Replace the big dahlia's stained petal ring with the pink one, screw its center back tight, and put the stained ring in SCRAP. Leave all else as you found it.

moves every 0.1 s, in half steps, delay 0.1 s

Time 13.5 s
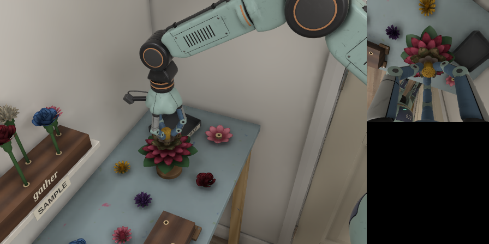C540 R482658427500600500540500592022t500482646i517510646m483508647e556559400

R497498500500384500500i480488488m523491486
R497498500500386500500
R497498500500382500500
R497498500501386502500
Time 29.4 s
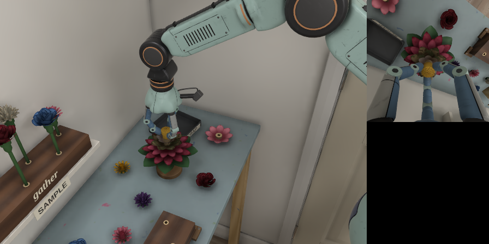C540 R482657427500600500462500407022t500481645i517509646m484508646e557559400

R500498497502382499500
R502498496500382500500
R502498496500392500500
R502498499500432500500i479490489m522493488
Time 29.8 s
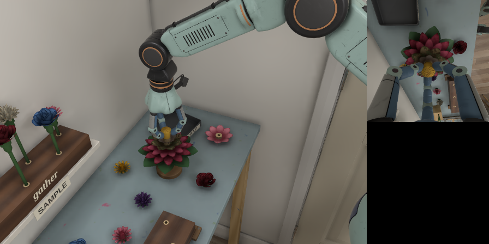C540 R482657427500600500548500412022t500481645i518509646m484508646e556559399

R502498499500474500500
hold
hold
Rt500511495i484492492m516494492
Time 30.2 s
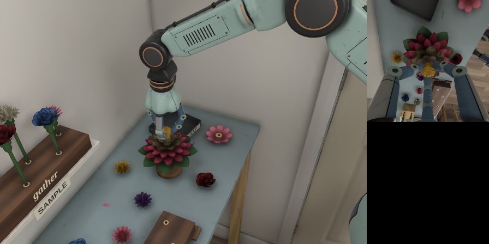C540 R482657427500600500573500431022t500481645i518509646m484509646e557558399

R502496499500504500500t500504499i494497498m506498498
R502496499500512500500t500499500i501500500m499501500
R502496499500528500500t500497500i503502500m497502500
R502498499500562500500t500497499
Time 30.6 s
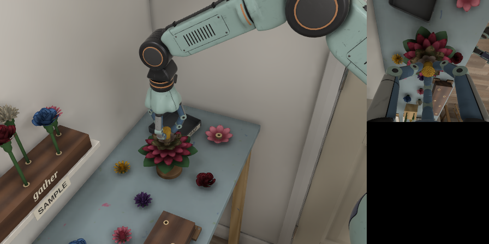C540 R482657427500600500568500427025t500480646i520509646m483509646e557558399

R500500500500594500500
R500500500498606501500
R500500500498612501500
R500500500500612500500
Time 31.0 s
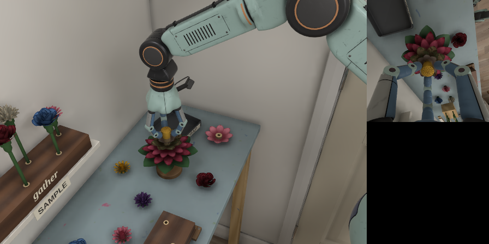C540 R482657427500600500507500400030t500477645i521511646m481511646e557558399

R500500500500612500500
R500500500498610501500
R500500500498610501500
R500500500500608500500
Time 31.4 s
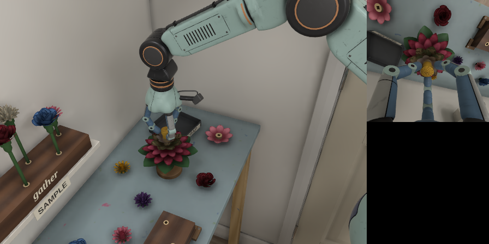C540 R482657427500600500423500436030t500477645i521511646m481511646e557558399

R500500500500608500500
R500500500498610501500m499501500
R500500500498610501500
R500500500500610500500
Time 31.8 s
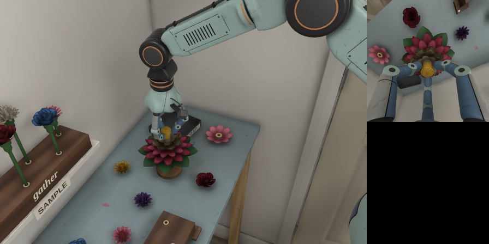C540 R482657427500600500400500503030t500477645i521511646m480511646e557558399

R500500500500612500500m499500500
R500500500498612501500t500499501i501501500m499501500
R500500500498612501500t500498501m499501500
R500500500500612500500m499501500
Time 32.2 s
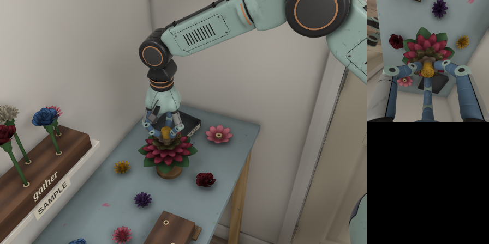C540 R482657427500600500435500576032t500477646i521512646m479512646e557558399

R500500500500608500500
R500500500501610502500
R500500500501610502500
R500500500498612501500
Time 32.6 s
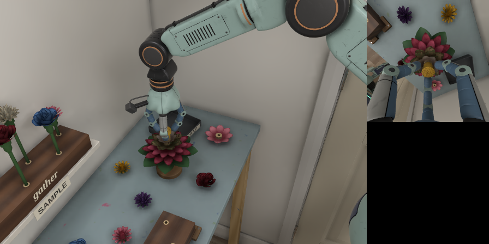C540 R482657427500600501512499599034t500475646i522512646m479512646e557558399

R500500500498610501500
R500500500500610500500
R500500500500612500500
R500500500500612500500
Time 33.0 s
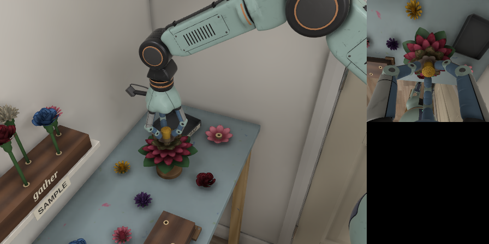C540 R482657427500600500581500559034t500475646i522512646m479512646e557558399

R500500500500604500500
R500500500500566500500
hold
R500500500501504502500
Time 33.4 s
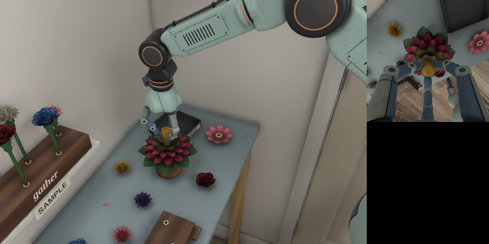C540 R482657427500600500600500503034t500475646i522512646m479512646e556559399

hold
hold
Rt500504500i496498500m503498500
R500502500
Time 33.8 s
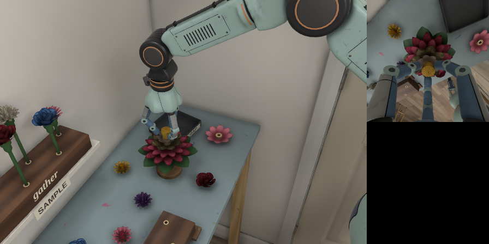C540 R482657427500600501600500502034t500475646i522512646m479512646e557558399

R500502500499498498500m503498500
R500502500499494498500t500504500i496498500m504498500
R500502500500478500500t500504500i501501500
R500502500500454500500t500499500i501501500m504498500
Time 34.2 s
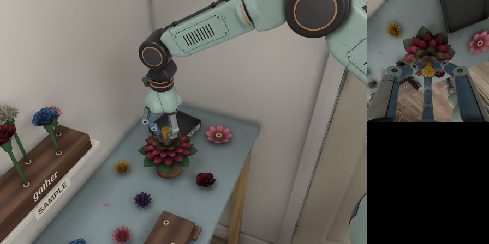C540 R482657427500600500600500506026t500480646i519511647m482510646e556559399

R500500500500424500500t500502499i495497498m504498498
R500500500500402500500t500508496i486492494m511494494
R500500500500390500500t500513494i482489491m516491491
R500500500500386500500t500514494i481489490m518491490
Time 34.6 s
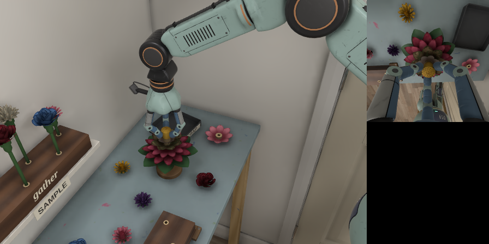C540 R482657427500600500579500562023t500481646i518511646m483509646e556559399

R500498500500388500500t500514494i480488489m520490489
R500498500500388500500t500515493i480487488m521490488
R500498500500386500500
R498498501500388500500
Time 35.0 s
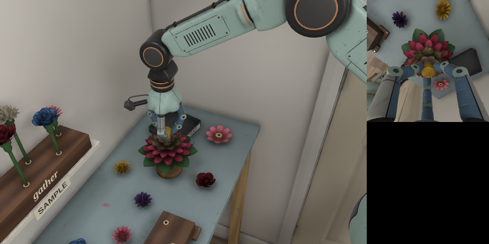C540 R482657427500600500506500600022t500482646i517511646m483508646e557558400

R497498500502388499500
R497498500502386499500
R499498498500388500500
R499498498500388500500m522492488
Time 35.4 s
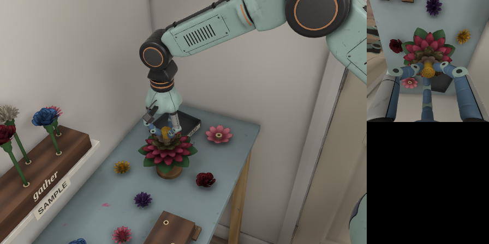C540 R482657427500600500429500571022t500482646i516511646m483508646e556559399

R499498498500388500500
R499498498500388500500
R498498497500388500500
R498498497502388499500i481486488m523492488
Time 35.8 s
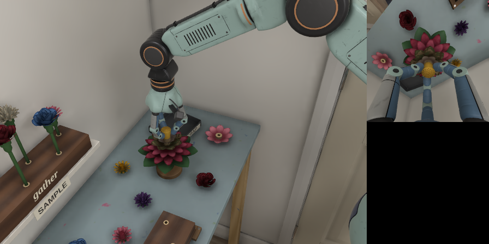C540 R482657427500600500400500495022t500482646i516511646m483508646e557558400

R498498497502388499500
R498498497500386500500
R499498496500386500500
R499498496500388500500
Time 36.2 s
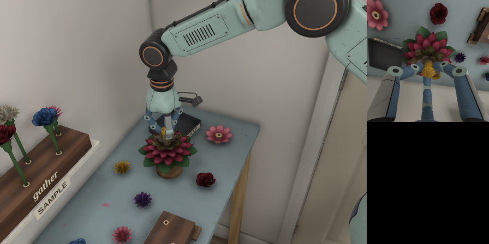C540 R482657427500600500437500422022t500482646i517510646m483508646e556559400

R499498496500388500500
R500496497500388500500
R502496496502386499500m521493488
R502496496502392499500
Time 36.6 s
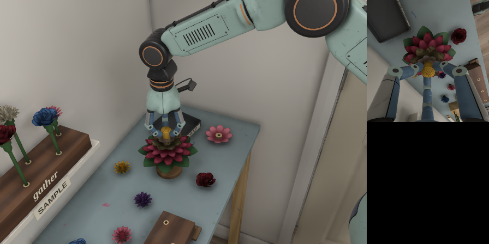C540 R482657427500600500516500401022t500482646i517510646m484508646e557559400

R502496499500414500500
R502492499500436500500
R502486499500462500500
R500482500499480498500
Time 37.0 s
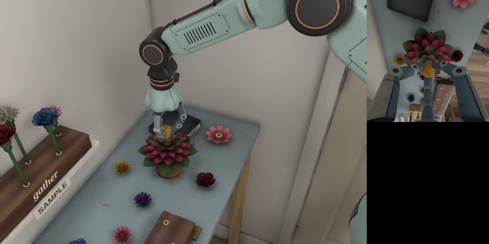C540 R482655427500600500568500427022t500482646i518509646m484509646e557558399

R500480500500492500500
R500480500500498500500
hold
R500496500
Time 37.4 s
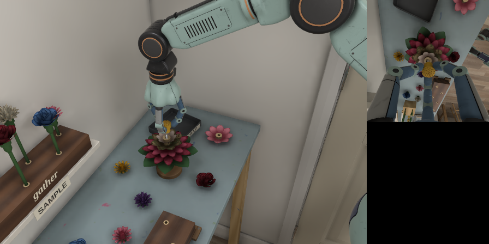C540 R482651427500600500572500431022t500482646i518509646m485509645e558556399

hold
Ri478489487m519492489
R502498496500502500500t500514493i480490489m517493491
R512496479500510500500t500511495i483491491m514494493
R527496456500524500500t500509496i485492493m512496495
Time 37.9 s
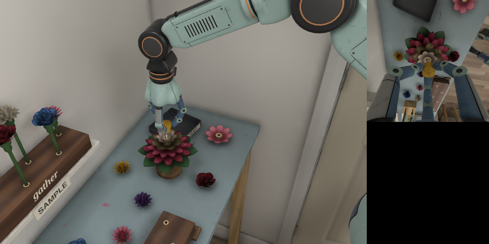C540 R483651426500600500571500430022t500482646i518510646m484509646e558556399

R546502430500556500500t500508497i487493494m511496496
R555514413500588500500t500507497i488494494m510497496
R560532405500602500500t500506497i489494495m509497496
R558550409497606500500
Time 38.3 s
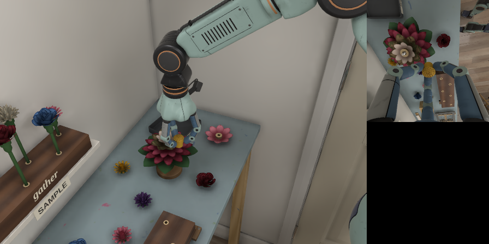C540 R493653410500600501530501405023t500482646i518511646m484509646e564547392

R548568423497606500500i490494495m508498496
R540584436497606500500t500505498
R530600453500598500500i490495496
R521610465500586500500m508498497
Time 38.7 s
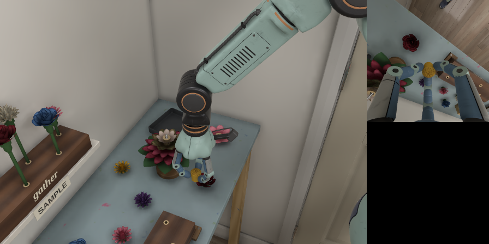C540 R503669394500600500454500411023t500482646i518511646m484510646e565544387

R513600481497552500500
R506582491m507498497
R503558498
R500532500
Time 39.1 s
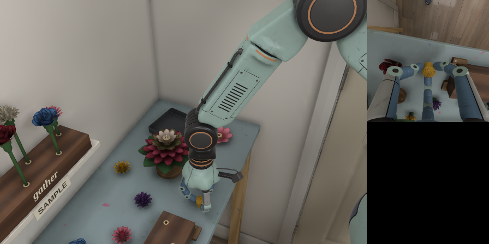C540 R505689391500600500429500430023t500482646i518511647m484510646e556554387

R500512500
R500504500
hold
hold
Rt500502499i495498498m504499499
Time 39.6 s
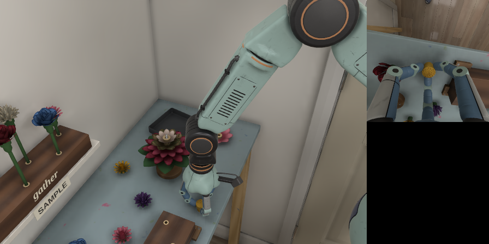C540 R505692391500600499429500430023t500482646i518511647m483510646e554557387

Rt500499500i499500500m501500500
Rt500498500i502501500m498501500
Rt500496500i504502500m496502500
Rt500496500i504502500m496502500
